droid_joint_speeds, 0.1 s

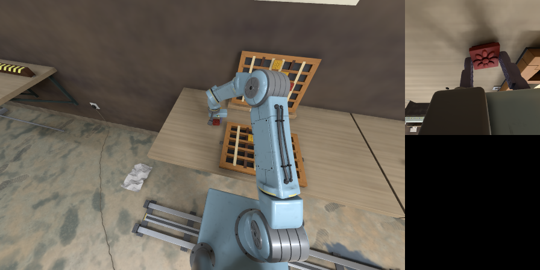R joints -16 51 20 87 -36 54 18, 577 274 24, 0 0 -100, 21 -98 1, 43. Torso joints 529. Base. Camera 11 202 657, 57 14 -81, 24 -97 0

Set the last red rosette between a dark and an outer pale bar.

[0.01, -0.04, 0.01, 0.00, 0.01, 0.05, -0.03, 0.54, 0.000, 0.000, 0.000, 0.00]
